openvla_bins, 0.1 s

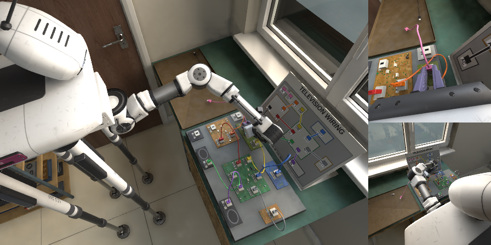R 303 7 1081, -18 -17 97, 93 -36 10, 14. Base. Camera 1006, -11 -54 -83

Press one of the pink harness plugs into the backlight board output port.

128 128 128 128 128 128 62 128 128 128
